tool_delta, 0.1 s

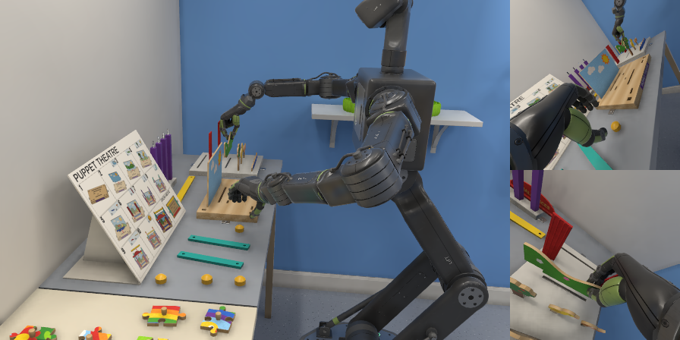R -93 487 1844, -1 100 -1, -99 0 11, 0, tips 15 38 124, 24 53 125, 7 53 125, -10 41 57, -22 41 51. L -7 516 1192, -26 87 42, 46 49 -74, 45, tips 15 -17 124, 21 -76 125, 4 -77 125, -12 -78 122, -27 -79 109. Base. Camera 1413, 1 32 95, 100 -2 0

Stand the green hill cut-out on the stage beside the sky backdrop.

R515494455500500500499t501514495i498492497m499495497r500501499l500500500 L500500500500500500501t500500500i500500500m500500500r500500500l500500500 B500500500
